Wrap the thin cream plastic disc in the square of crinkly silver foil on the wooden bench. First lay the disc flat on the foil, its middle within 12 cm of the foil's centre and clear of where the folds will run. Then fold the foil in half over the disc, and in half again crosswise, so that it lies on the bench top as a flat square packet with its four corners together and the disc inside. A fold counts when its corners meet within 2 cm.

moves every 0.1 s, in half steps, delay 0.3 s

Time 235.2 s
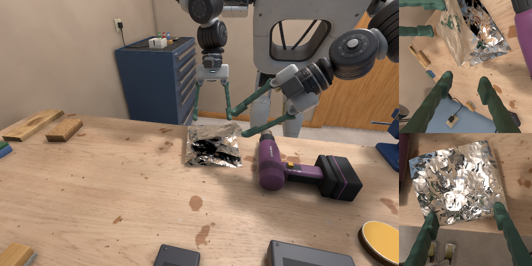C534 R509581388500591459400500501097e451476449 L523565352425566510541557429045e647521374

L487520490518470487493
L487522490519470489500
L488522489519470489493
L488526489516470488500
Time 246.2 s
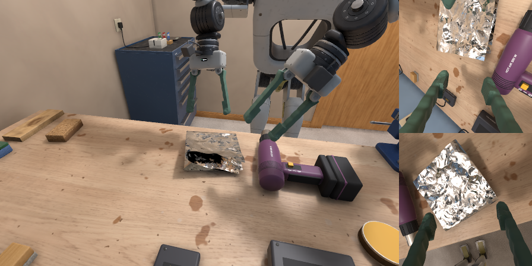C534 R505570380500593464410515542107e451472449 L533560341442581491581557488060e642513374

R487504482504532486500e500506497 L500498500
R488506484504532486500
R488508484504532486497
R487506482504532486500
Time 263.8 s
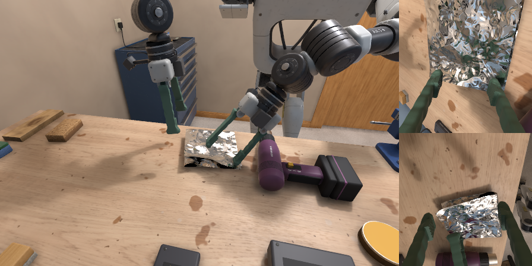C534 R483569366514599499510500600111e461467436 L514587351442581491581557488080e628517382

R531542487477500504500
R538556489470500502500
R533556490470500502500
R523550496476500502500
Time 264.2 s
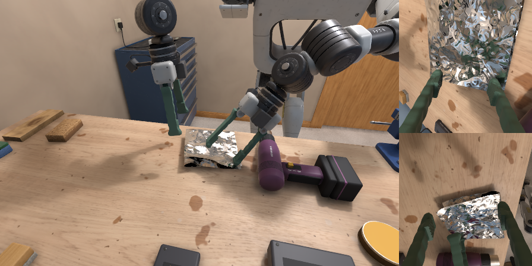C534 R484570366514599496510503599111e460468437 L514587351442581491581557488080e628517382

R513542502484500500500
R505538503492500499500
R501534504499500498500
R501530502507500499500
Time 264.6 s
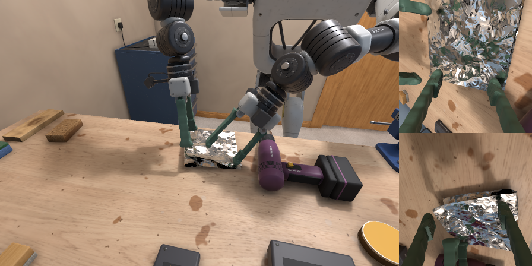C534 R491582364511597476509523597111e454476443 L513587351442581491581557488080e629517382

R501526502514500498500
R500524500521500497500e532498451
R500522500524500498500
R500518500526500499500
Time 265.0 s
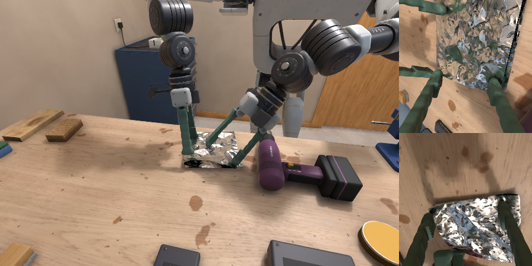C534 R492590364512597477510522597111e454481443 L513587351442581491581557488080e629517382

R500518500524500498500
R502510499514500498500
R500504500
hold
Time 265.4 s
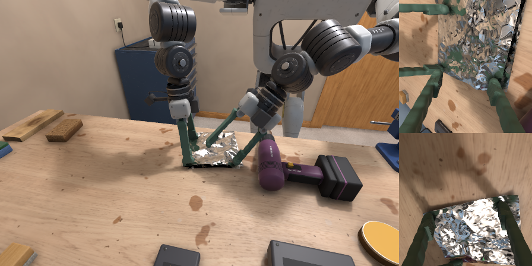C534 R492594365514599494510504599111e461481432 L514587351442581491581557488080e629517382

L498500501
R500502500
hold
hold
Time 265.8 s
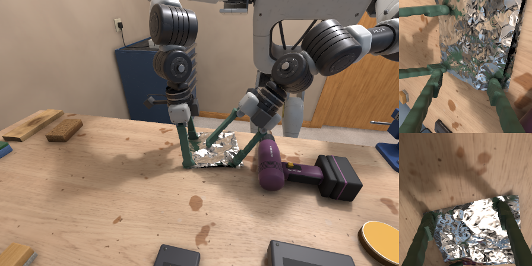C534 R492595365514599499510500600111e465482428 L514587351442581491581557488080e629517382

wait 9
R500498500
R500484500 L500492500
R500468500 L500482500
R499458498 L502476499
R500456500 L501478502e502482493
R494450500 L500478500
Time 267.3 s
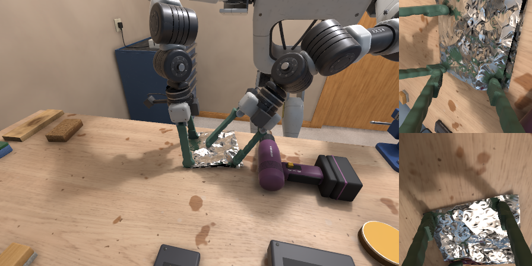C534 R492594365514599499510500600111e464481428 L513587351442581491581557488080e628517382

R482444500 L500474500
R456440501 L501462502
R438440501 L503446500
R439450503e493466517 L509432498
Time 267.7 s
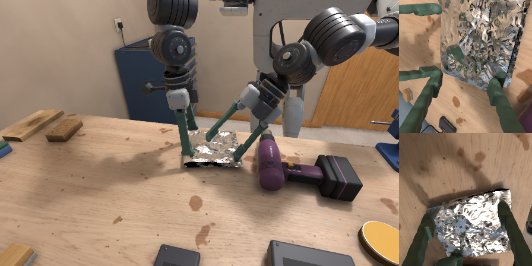C534 R492584365514599498510501600111e463476431 L513581351442581491581557488080e629514381

R452462502 L518426493
R473478499 L540434482
L560450472
L560466469
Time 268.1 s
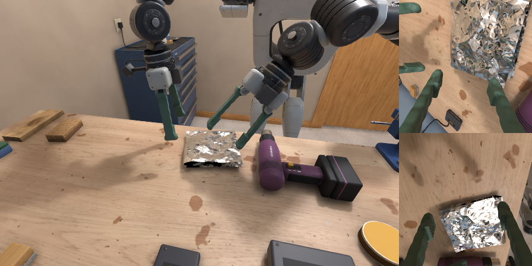C534 R480572365514599498510500600111e461469435 L514570351442581491581557488080e630509379

L549478477
L525490489
hold
L500500500
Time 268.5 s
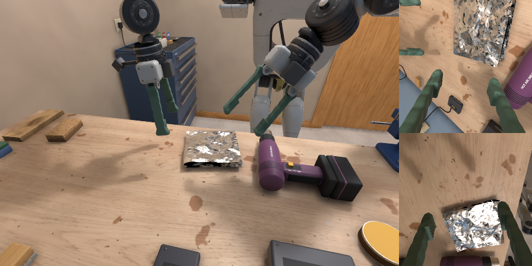C534 R477569365514599498510500600111e461467436 L525559346442581491581557488080e639505373

hold
R501500502500498500500
R508504503498488504500
R515506508494476508497
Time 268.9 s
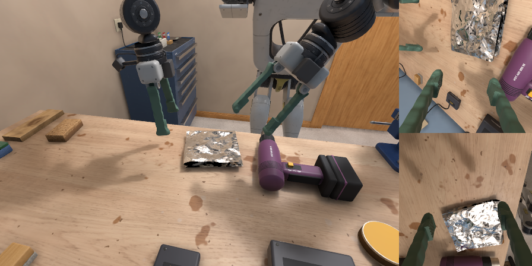C534 R477569365514599498510500600111e461467435 L528557345442581491581557488080e642505372

R520508511491470511500
R523508512491466511500 L500500500
R523508512492466509500
R523508509492466509500
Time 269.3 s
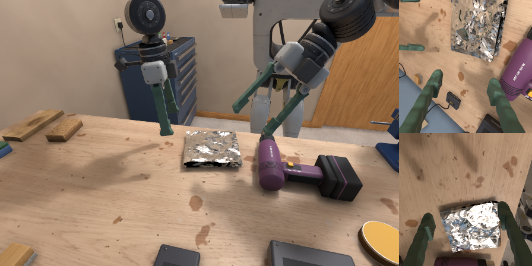C534 R479570366511599498501502600110e461467436 L528557345442581491581557488080e642505372

R523508509489466509500
R522508510489466509500
R522508513492466509500
R523508512492466509497
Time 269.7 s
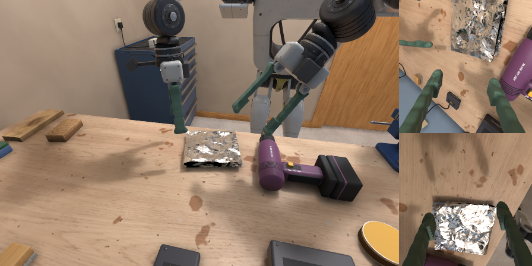C534 R484572368505600493475508597108e460465438 L528557345442581491581557488080e642505372

R525508510491466511500
R523510509491466511500
R523508509492466509500e492510507
R523508512492466509500e488522510 Le502492496
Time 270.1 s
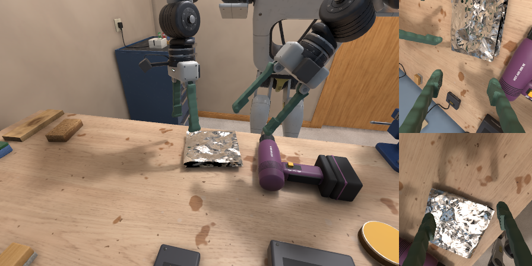C534 R489573371500599487451512586107e458465440 L528557345442581491581557488080e642505372

R523508512491466511500
R523506509489466509500
R523512512492466509500
R525508510492466509497
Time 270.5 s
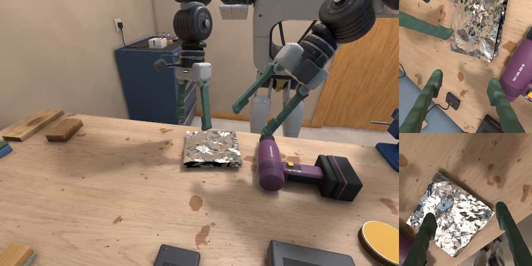C534 R494575373497598480430512570105e457467441 L528558345442581491581557488080e642505371

R525508510492466509500
R525508510489466509500
R525508510489466509500
R523508512492466509500e497502503
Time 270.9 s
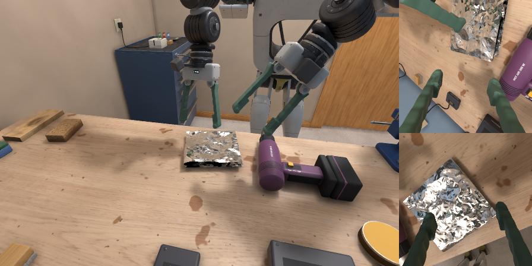C534 R499577375495596472413510549105e456469442 L528558345442581491581557488080e642504371

R525510510492466509500
R523514512492468509496e490522506
R517528514492476507500e488542510
R510538515495484504500e488540508
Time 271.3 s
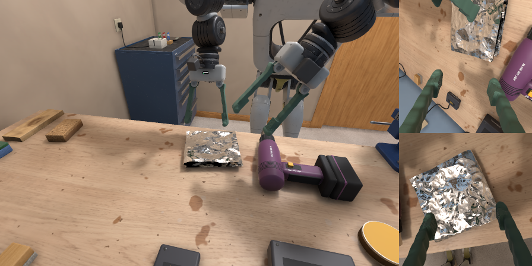C534 R504578377496594465404507528105e455470443 L528557345442581491581557488080e643504371

R505526509e495528504
R503508503500498500500e497512503
R500500500e497500503
hold
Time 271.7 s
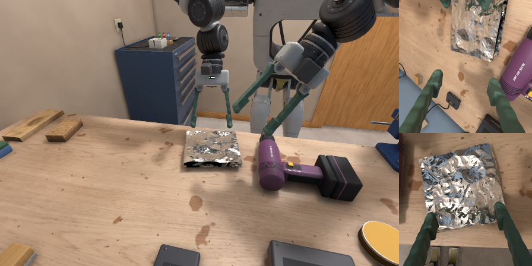C534 R508584380498592460400501506100e453476444 L528558345442581491581557488080e643504371

hold
R500510503
R501520507
R502522511500498500500
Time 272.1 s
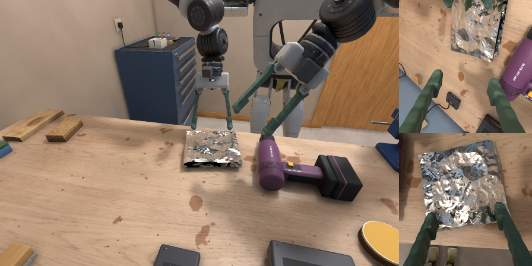C534 R508585380499591460400501505100e453478444 L528557345442581491581557488080e643504371

R501516510498494501500
R501514510498492501500
R501514510500494500500
R499514508500496500500
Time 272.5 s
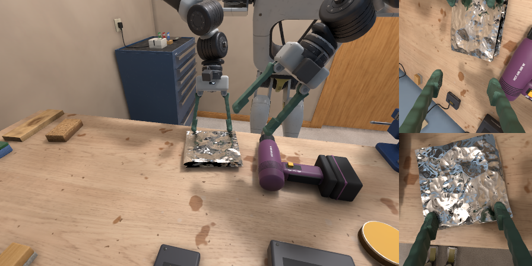C534 R508588382499592460400501505100e453480444 L528558345442581491581557488080e642504371

R500516506500496500500
R501516504500496500500
R501514504
R500508503
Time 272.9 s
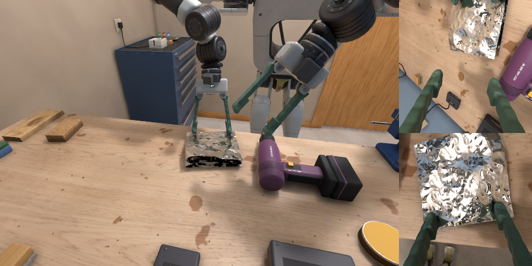C534 R509591384500591459400500500100e452482446 L528557345442581491581557488080e643504371

hold
hold
hold
hold
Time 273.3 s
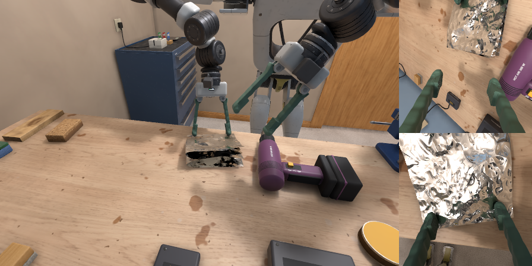C534 R509594384501591459400500498100e451484447 L528557345442581491581557488080e643504371

R502504499511498501500
R502504499524498500500
R502504499531500500500e534470450
R500506500534502500500
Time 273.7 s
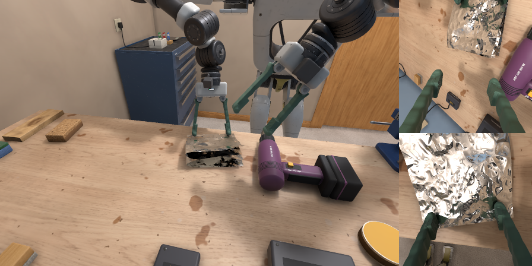C534 R509594385501591459400500498100e451484447 L528557345442581491581557488080e643504371

R500504500533502501500
R498504501533500501500
R500504503533500501500
R501504502528500499500
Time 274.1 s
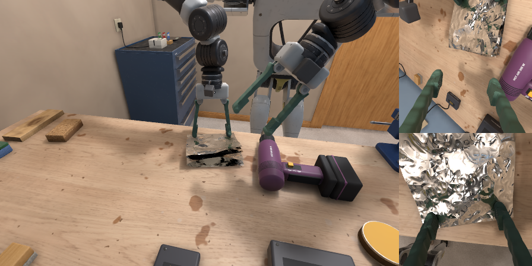C534 R509595384500598478400500498100e457479437 L528558345442581491581557488080e642504371

R500504500517500498500
hold
hold
R501504502500500500500
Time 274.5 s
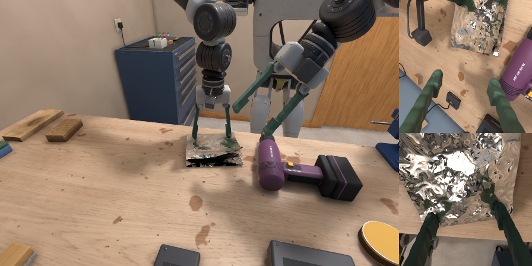C534 R509595385500600502400500498100e465478428 L528557345442581491581557488080e642504371

hold
R500504500
hold
hold
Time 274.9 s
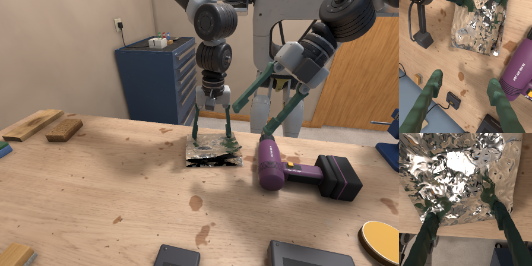C534 R509595385500600503400500498100e467478426 L528557345442581491581557488080e643504371

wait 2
R500488500
R498470501
R496456501497500500500
R490450503494500500500
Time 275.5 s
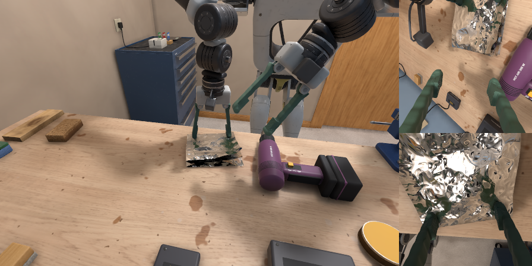C534 R509595385500600504400500498100e467478426 L528557345442581491581557488080e642504371

R474442507487500500500e467462547
R457438511482502500500
R455444512480502499500
R461456510483500499500
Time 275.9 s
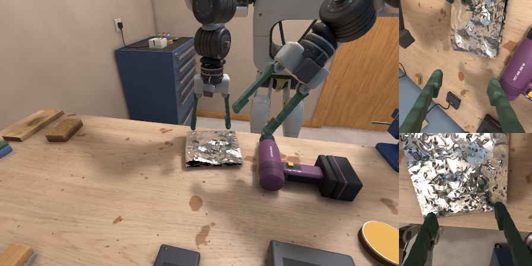C534 R508587385500600501400500498100e464473430 L528557345442581491581557488080e642504371

R477474504490500501500
hold
hold
hold
